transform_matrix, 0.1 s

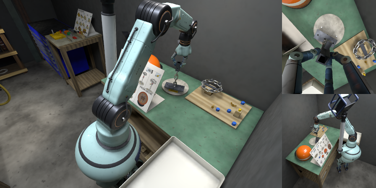R 324 481 241, 3 10 -99, 95 -30 0, 13, tips 0 -33 146, 4 2 147, -5 3 145. Base. Camera 144 -386 738, -7 75 -66, 100 9 -1
matrix: 0.300 0.953 0.031 0.324 0.948 -0.302 0.103 0.481 0.108 -0.001 -0.994 0.241; gripper: 0.013; thumb: 0.000 -0.033 0.146; index: 0.004 0.002 0.147; middle: -0.005 0.003 0.145
base: 0.000 0.000 0.000

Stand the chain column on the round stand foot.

matrix: 0.304 0.952 0.023 0.328 0.948 -0.305 0.096 0.493 0.099 -0.007 -0.995 0.247; gripper: 0.029; thumb: 0.000 -0.004 0.134; index: -0.030 -0.017 0.113; middle: 0.025 -0.015 0.116
base: 0.000 0.000 -0.001
